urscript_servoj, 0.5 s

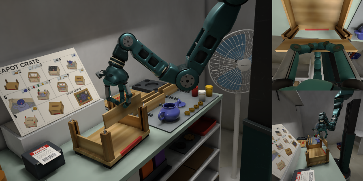R joints -55 23 111 18 -101 164, 289 370 215, -7 -5 -100, -15 -99 6, 3, tips 0 -7 148, 6 4 148, -13 8 152. Torso joints 817. Base. Camera -505 752 619, 81 -46 -37, -53 -84 -11
servoj([-0.9659, 0.4060, 1.9394, 0.3175, -1.7658, 2.8652])
rq_move(250)
set_thumb([0.000, -0.007, 0.148])
set_index([0.006, 0.004, 0.148])
set_middle([-0.013, 0.008, 0.152])
set_torso([0.817])
set_base([0.000, 0.000, 0.0000])

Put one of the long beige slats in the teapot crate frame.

servoj([-0.9938, 0.3940, 1.9268, 0.2737, -1.7525, 2.8271])
rq_move(241)
set_thumb([0.000, 0.005, 0.140])
set_index([-0.013, -0.008, 0.133])
set_middle([0.015, -0.008, 0.131])
set_base([0.000, 0.000, 0.0001])
